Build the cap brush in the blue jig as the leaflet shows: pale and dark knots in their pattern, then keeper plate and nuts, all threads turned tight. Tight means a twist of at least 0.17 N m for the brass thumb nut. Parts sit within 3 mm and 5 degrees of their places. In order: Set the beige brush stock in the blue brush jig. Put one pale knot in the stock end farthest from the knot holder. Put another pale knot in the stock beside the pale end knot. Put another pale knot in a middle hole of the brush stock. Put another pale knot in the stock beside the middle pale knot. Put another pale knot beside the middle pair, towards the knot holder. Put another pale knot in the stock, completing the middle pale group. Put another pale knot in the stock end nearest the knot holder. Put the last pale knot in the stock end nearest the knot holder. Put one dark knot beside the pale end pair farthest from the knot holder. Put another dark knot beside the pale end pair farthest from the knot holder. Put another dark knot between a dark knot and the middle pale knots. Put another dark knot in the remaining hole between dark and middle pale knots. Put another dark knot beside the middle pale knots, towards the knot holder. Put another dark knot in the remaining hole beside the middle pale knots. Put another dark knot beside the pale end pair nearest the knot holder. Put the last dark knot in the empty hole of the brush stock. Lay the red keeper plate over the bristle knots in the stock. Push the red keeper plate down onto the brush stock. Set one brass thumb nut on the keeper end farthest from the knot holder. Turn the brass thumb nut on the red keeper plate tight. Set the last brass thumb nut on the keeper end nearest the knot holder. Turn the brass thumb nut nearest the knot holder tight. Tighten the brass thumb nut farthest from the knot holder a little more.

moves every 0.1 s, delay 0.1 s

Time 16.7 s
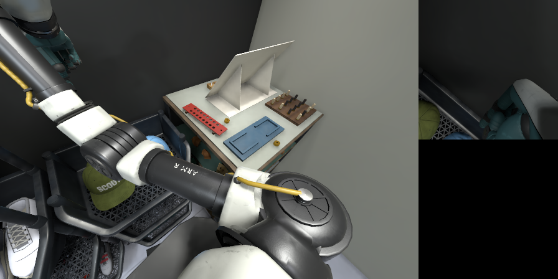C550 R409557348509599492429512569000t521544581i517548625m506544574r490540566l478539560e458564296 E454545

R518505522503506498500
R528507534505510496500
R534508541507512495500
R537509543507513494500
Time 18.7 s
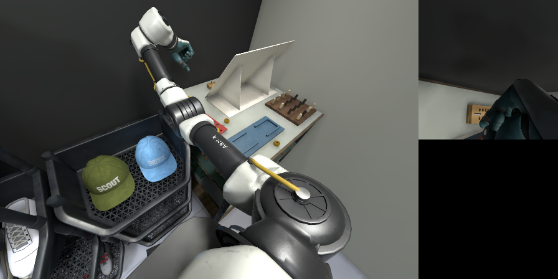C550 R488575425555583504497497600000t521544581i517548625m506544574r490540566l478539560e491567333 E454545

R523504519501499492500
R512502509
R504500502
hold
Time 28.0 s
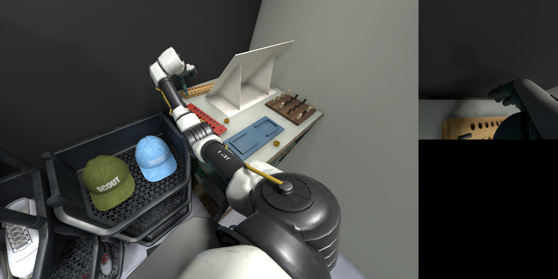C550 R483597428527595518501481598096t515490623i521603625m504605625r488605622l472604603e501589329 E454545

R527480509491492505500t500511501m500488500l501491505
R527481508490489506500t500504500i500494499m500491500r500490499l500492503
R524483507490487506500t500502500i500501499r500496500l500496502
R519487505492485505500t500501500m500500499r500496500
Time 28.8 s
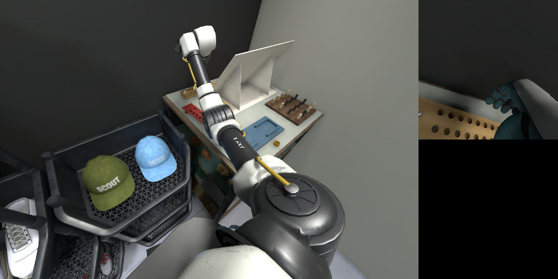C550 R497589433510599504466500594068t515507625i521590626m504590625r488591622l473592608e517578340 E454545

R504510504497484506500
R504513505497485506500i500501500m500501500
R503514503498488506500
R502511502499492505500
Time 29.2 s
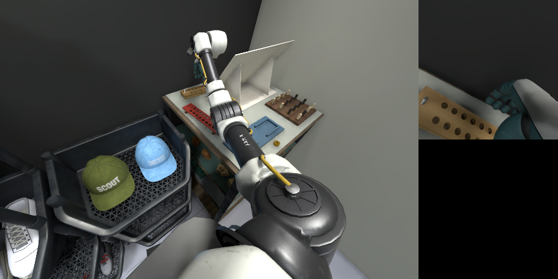C550 R498593435503600501449501586071t515504625i521590625m504590626r488591622l473592608e521575341 E454545

hold
R501501499500499501500
R500499497
hold
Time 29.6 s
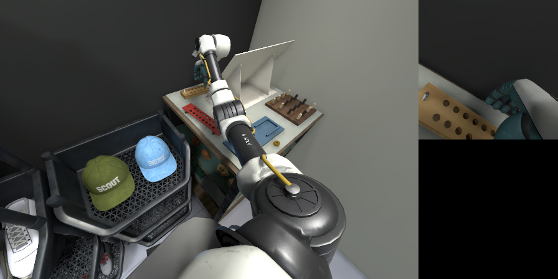C550 R499596436499600500445500583071t515504625i521590626m504590625r488591622l473592608e523574342 E454545

R500499497
hold
R500500498
R500510497500500499500
R500521497
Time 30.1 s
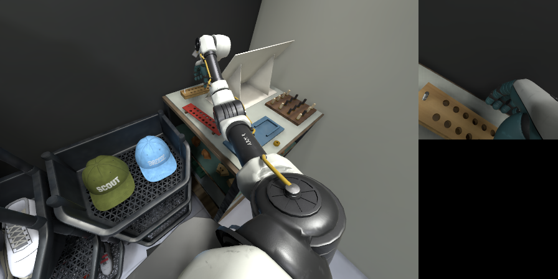C550 R499597436500600500445500583071t515504625i521590626m504590625r488591622l473592608e523575342 E454545

R500526497
R500523497
R500514497
R500504497
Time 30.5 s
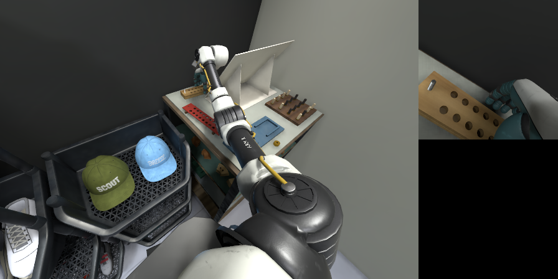C550 R499606436500600500445500583071t515504625i521590626m504590625r488591622l473592608e525580340 E454545

hold
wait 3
R500498496
R500498495
hold
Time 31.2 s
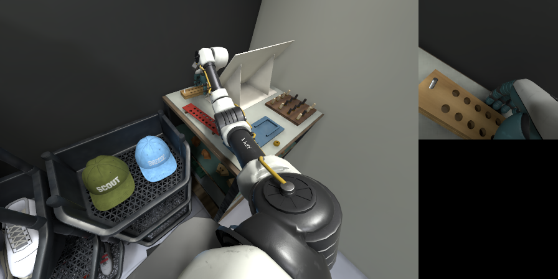C550 R499606435500600500445500583071t515504625i521590626m504590625r488591622l473592608e525581340 E454545

hold
R500498498
hold
Rt500503500i500496500m500495500r500496500l500495501
Rl500495501
Ri500496500m500495500r500495500l500495500
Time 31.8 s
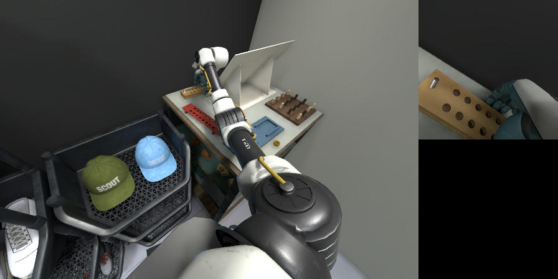C550 R499606435500600500445500583068t515505625i521588626m504588625r488589622l473588609e526581340 E454545

Rt500503500i500495500m500495500r500495500l499500499
Rt500503500m500495500r500495500l499502499
Ri500495500m500495500r500495500l499503498
Rt500503500i500495500m499500500r500495500l499503498
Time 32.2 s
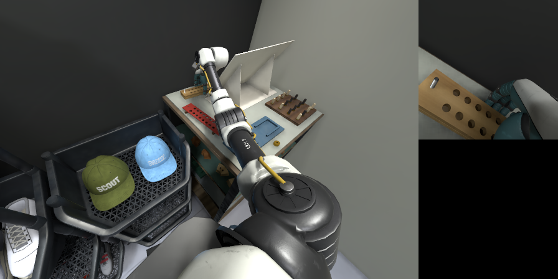C550 R499606435500600500445500583059t515509625i521583626m504582625r488583622l473582611e526581340 E454545

Rt500504500i500495500m500501500r500495500l499504498
Ri500495500r500495500l499508498
Rt500499500i500499500m500499500r500500499
Rt500507499i500497499m500497499r500499500
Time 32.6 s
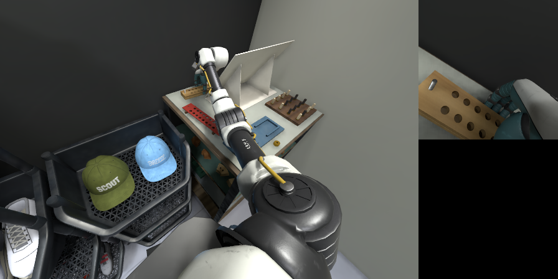C550 R499606435500600500445500583056t515510625i521579626m504582625r488578622l473586610e526581340 E454545

Rt500516498i500493499m500495499r500498500
Rt501523497i500489499m500494499r500497500
Rt501521497r500496499
R500494497t501522496i499486498m500493499
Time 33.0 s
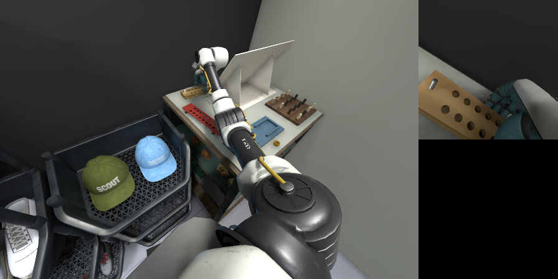C550 R499606435500600500445500583051t516513624i521579625m504579625r488579622l472590609e526581340 E454545

R500483497
R499470497500500499500
R496460494i500486498
R487462486498500498500
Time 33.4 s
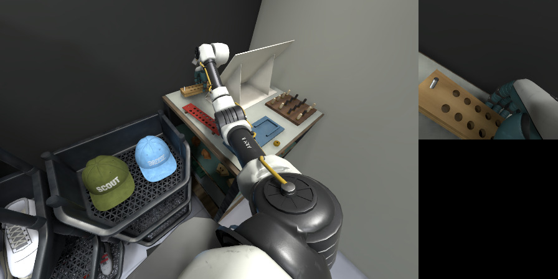C550 R499599435501600500445501583051t516513624i520578625m504579625r487578621l472590609e523577341 E454545

R474474475496501495500
R463487465494501493500
R458494459495502493500
R459495457497504493500
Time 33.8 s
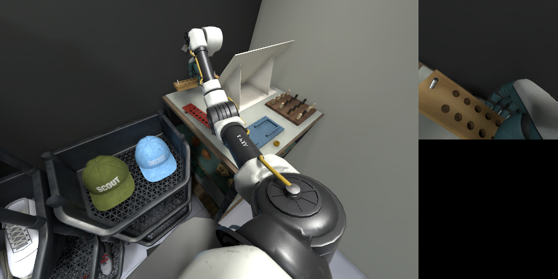C550 R490591427506600495446507584051t516513624i521578626m504579625r487578621l472590609e516576340 E454545

R460496456499506494500
R461496456500506495500
R462496455502506496500
R463497454503506498500t499522497
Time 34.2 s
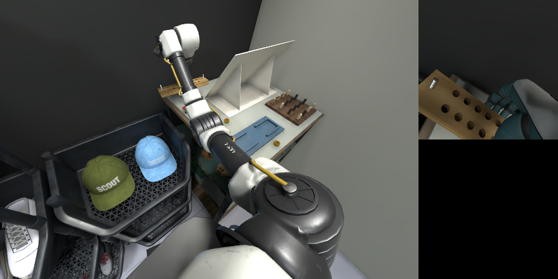C550 R473589409514599493453513587051t516513624i521578626m504579625r487578621l472590609e501586331 E454545

R463498453505506500500
R465499452505505502500
R466500452504503503500
R467501452503502504500
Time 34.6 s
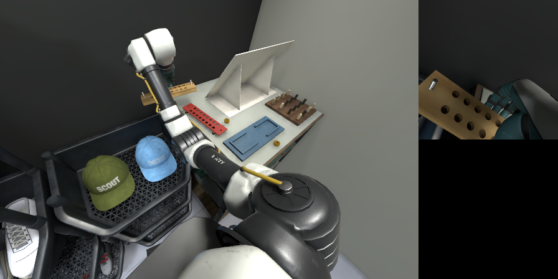C550 R459589391513599498460507592051t515512624i521578626m504578625r487578621l472590609e489595318 E454545

R468501452502500505500
R469501453501499506500
R470501453500497506500
R474501459499497505500
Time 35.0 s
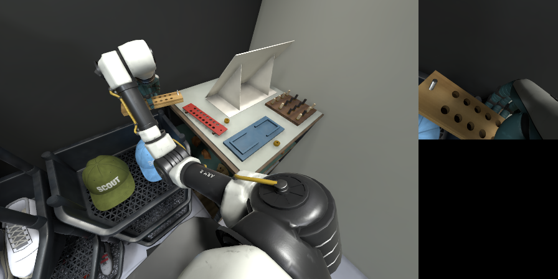C550 R446590372505600501460501592051t515512624i521578626m504578625r487578621l472590609e478600302 E454545

R480501467499497503500
R486500478499497502500
R493499489
hold
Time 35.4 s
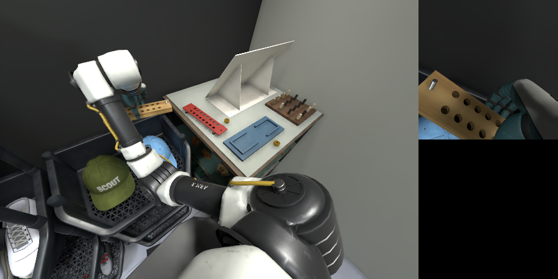C550 R439590361501600500456500590051t515512624i521578626m504578625r487578621l472590609e474601294 E454545

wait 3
R499499499
hold
R499500499
R499499499
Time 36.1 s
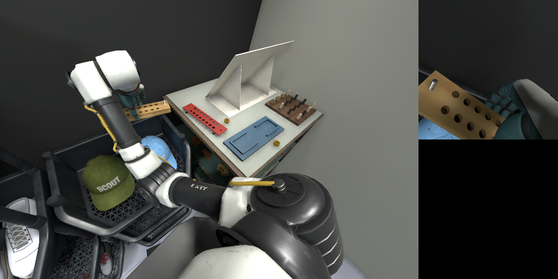C550 R439590361501600500456501590051t515512624i521578626m504578625r487578621l472590609e474600294 E454545

hold
hold
hold
B498498503
B493495508
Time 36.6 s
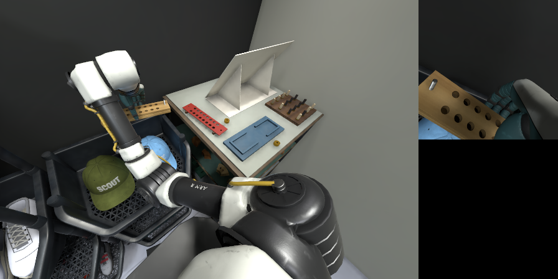C550 R439590361501600500456501590051t515512624i521578626m504578625r487578621l472590609e474600294 E454545

B487490516
B481486524
B476481531
B471477537
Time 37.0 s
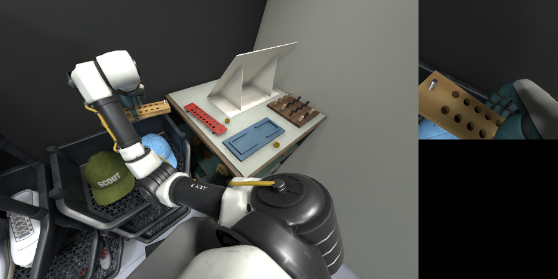C550 R439590361501600500456501590051t515512624i521578626m504578625r487578621l472590609e473600295 E454545

B467473542
B463470548
B459467553
B457466555
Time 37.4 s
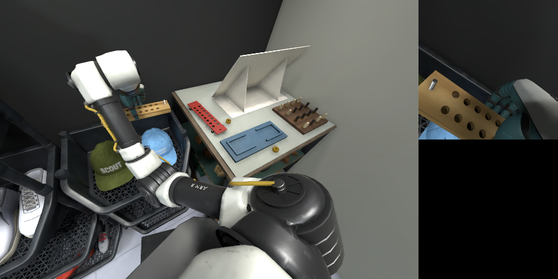C550 R439590361501600500456501590051t515512624i521578626m504578625r487578621l472590609e474600294 E454545

B455464558
B455463560
B454461561
B454462560
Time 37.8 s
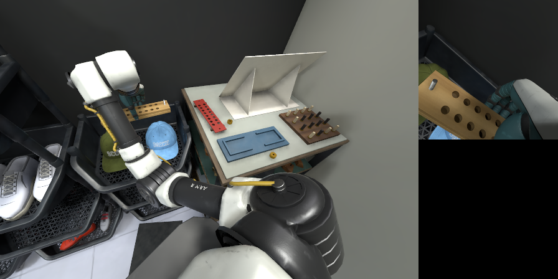C549 R438590361501600500456501590051t515512624i521578626m504578625r487578621l472590609e473600295 E454545

B454462559
Rt501523497i500487498 B456463558
B458465555
B461469550
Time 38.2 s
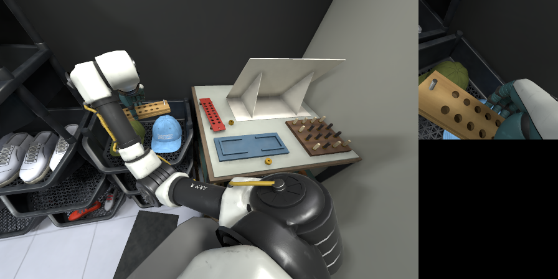C549 R438590362501600500456500590051t515512625i521578626m504578625r487578621l472590609e473600295 E454545

B464471547
B468474542
B473478535
B477482529
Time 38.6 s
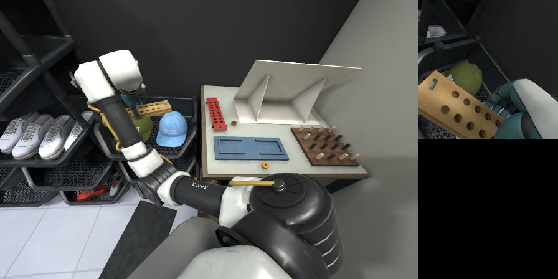C549 R440590363501600500456501590051t515512625i521578626m504578625r487578621l472590609e476601297 E454545

B483487522
B488491515
B494496507
B495499499
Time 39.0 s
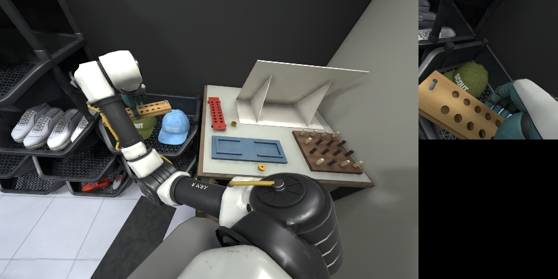C549 R440590362501600500456501590051t515512625i521578626m504578625r487578621l472590609e476601296 E454545

B488502489
B475503479
B462504468
B450505459
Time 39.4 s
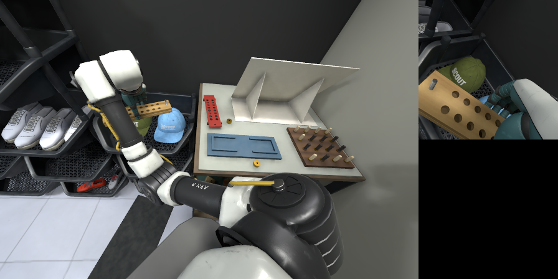C550 R442591361501600499456501590051t515512625i521578626m504578625r487578621l472590609e479601294 E454545

B442507453
B436508447
B434509444
B433509443
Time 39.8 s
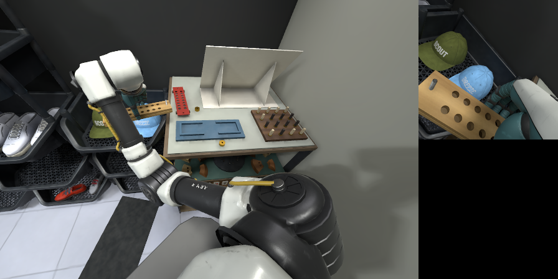C549 R440590362501600500456501590051t515512625i521578626m504578625r487578621l472590609e476601296 E454545

B433509444
B436509446
B442508451
B450506458
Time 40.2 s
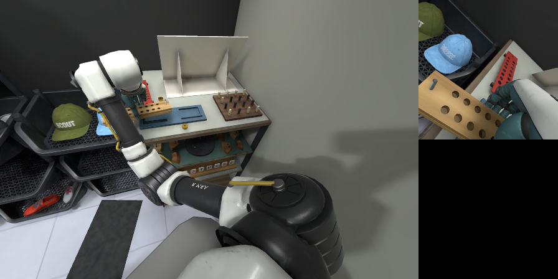C549 R440590362501600500456500590051t515512625i521578626m504578625r487578621l472590609e476601297 E454545

B460504467
B472503476
B484502486
hold
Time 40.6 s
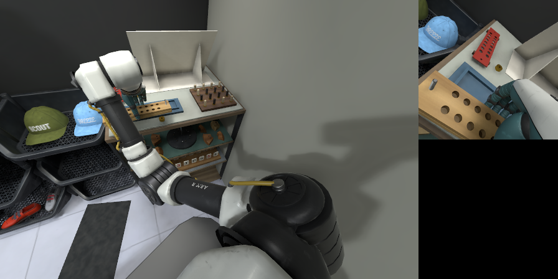C549 R440590363501600500456500590051t515512625i521578626m504578625r487578621l472590609e476601297 E454545

hold
hold
hold
hold
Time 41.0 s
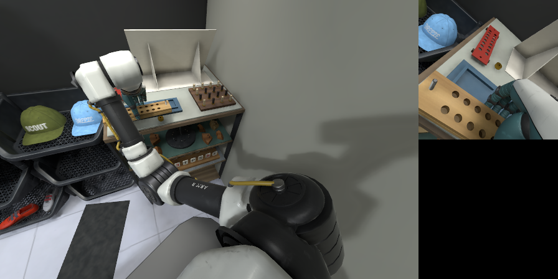C549 R440591362501600499456501590051t515512625i521578626m504578625r487578621l472590609e477601296 E454545

hold
hold
hold
R499497510
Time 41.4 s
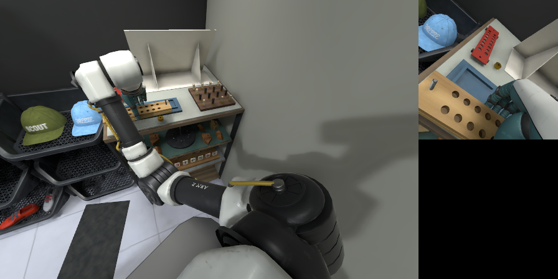C549 R440590362501600500456501590051t515512625i521578626m504578625r487578621l472590609e477601296 E454545

R498496523500501500500
R496496537500502500500
R494497544500503501500
R494500544
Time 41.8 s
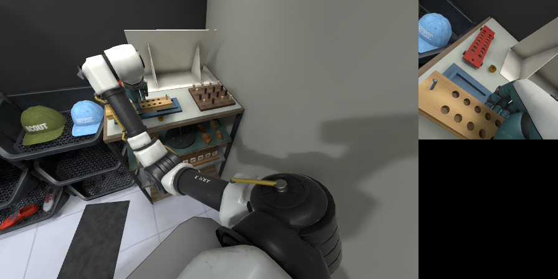C549 R439590375501600499458501591051t515512625i521578626m504578625r487578621l472590609e480596306 E454545

R495504540501502501500
R497510525
R499513512
R499510501
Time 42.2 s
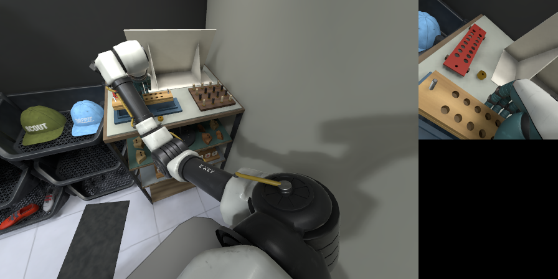C549 R437594387500600499459501591051t515512625i521578626m504578625r487578621l472590609e483593312 E454545

hold
hold
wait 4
R501496498
hold
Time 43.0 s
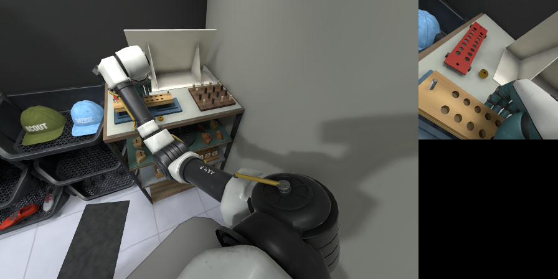C549 R437596387500600500459500591051t515512625i521578626m504578625r487578621l472590609e483594312 E454545

hold
R500497499
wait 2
R502502500
R504506502
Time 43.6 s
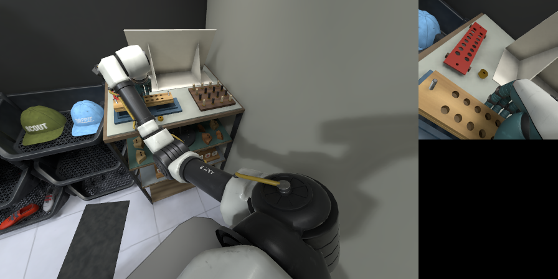C549 R437595387500600500459500591051t515512625i521578626m504578625r487578621l472590609e483594312 E454545

R504509502
R503508501
hold
R500500498
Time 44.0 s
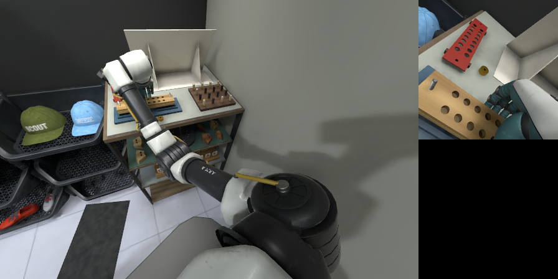C549 R439599388500600500459500591051t515512625i521578626m504578625r487578621l472590609e485596312 E454545

hold
hold
hold
R500498499
R500500499
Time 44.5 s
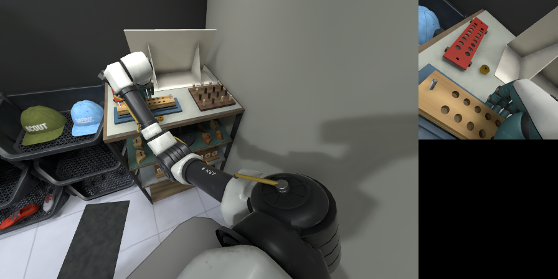C549 R439600388500600500459500591051t515512625i521578626m504578625r487578621l472590609e485597312 E454545

R500502498
R501504498
R500503498
R500503499
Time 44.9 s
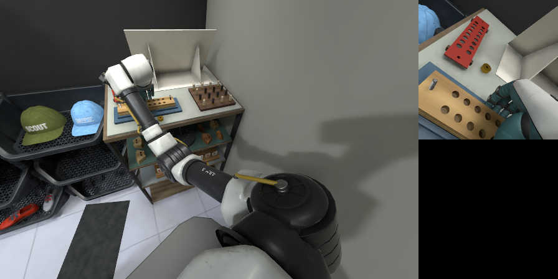C549 R439602388500600500459500591051t515512625i521578626m504578625r487578621l472590609e486598312 E454545

R500502499
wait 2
R500498498t501517498i499490499m500496499r500498500
Rt500506500i500497500m500498500r500499500
Rt500499500i500501500m500501500r500501500l500501500
Rt500497500i500503500m500503500r500503500l500503499
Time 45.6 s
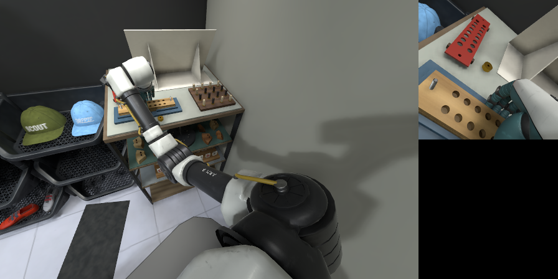C549 R439603388500600500459500591053t515511625i521579626m504579625r487579622l472590609e486598311 E454545

Rt500495500i500505500m500505500r500505500l500505498
Rt500486499i500517499m500514500r500515500l500508497
Rt500489499i500513499r500513500l500508497
Rt500494500i500509500l500503498
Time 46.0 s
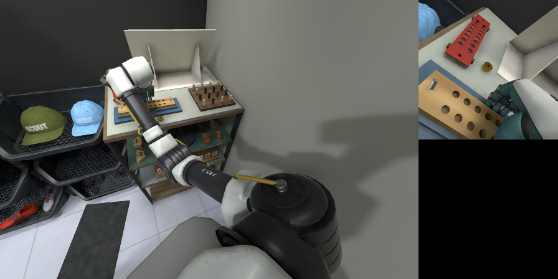C549 R439603388500600500459500591077t515500624i521593625m504591625r487592622l472597606e486598311 E454545

Ri500501500l500498501
hold
R500497499
R500488499
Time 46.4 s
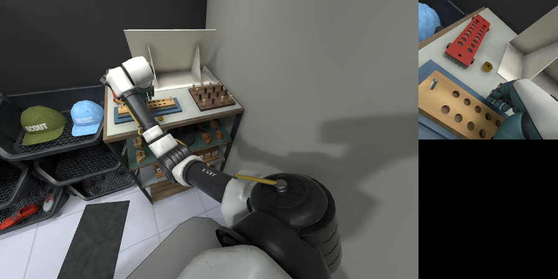C549 R439603388500600500459500591079t515499625i521594625m504594625r487594622l472595607e486598311 E454545

R500478499
R501471498
R501470498
R500472498
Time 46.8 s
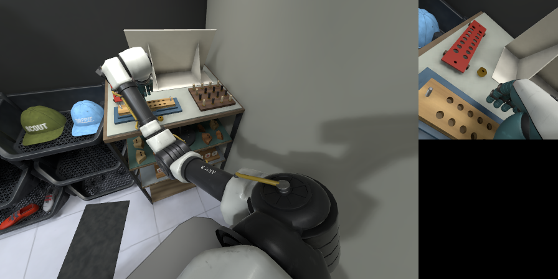C549 R439594388500600500459500591079t515500625i521594625m504594625r487594622l472595607e484594314 E454545

R500476499
R500486499
hold
hold
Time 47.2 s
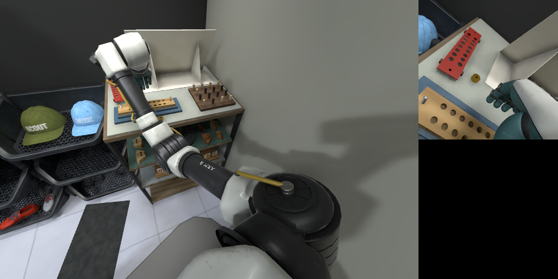C549 R439588388500600500459500591079t515500625i521594625m504594625r487594622l472595607e482590315 E454545

R500498498
hold
Ri500501500
Rt500497500i501504501m501502501r500493500l500499501
Rt500493500i502508500m501506501r501467491l502480504
Rt500490499i502509499m502510500r502449468l506453492
Rt500491498i502508498m502510499r502457451l507445466
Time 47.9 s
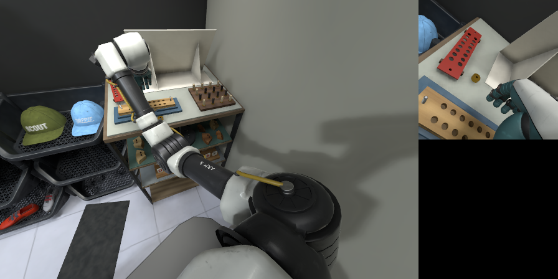C549 R439588388500600500459500591090t515494625i522600626m504598626r488573618l473584610e482590315 E454545

Rr502480457l504466453
Rr501496476l501490463
Rt500499500m500501500l499503483
Rr500499497
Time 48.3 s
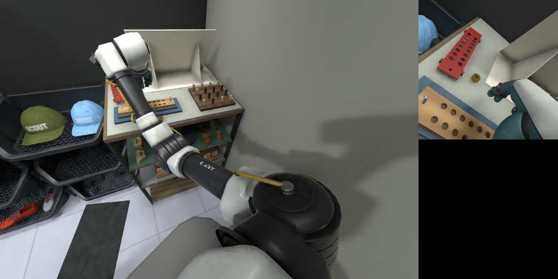C549 R439588388500600500459500591096t515488623i524606624m506606625r490541569l478538564e482590315 E454545

R500498499500501500500t500504501i500495501m500495500r500500498l501500497
R507498503500504500500t500513501i500484501m500487500
R516498509501509500500t500513501i500484501m500487500r500500499
R526498515501514500500t500512501i500487500m500487500
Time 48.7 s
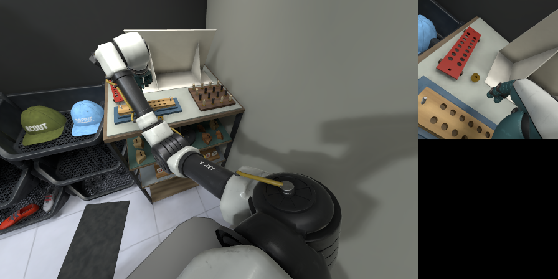C549 R440588389500600500463500593088t515494624i524595625m506598625r490540567l479539560e484590316 E454545

R532498519501517500500i500488500m500488500
R536498521501519500500t500504498i500487500m500488500
R537498522501519500500t500509499i500488500m500488500
R536498522501520500500t500511500i500488500m500488500
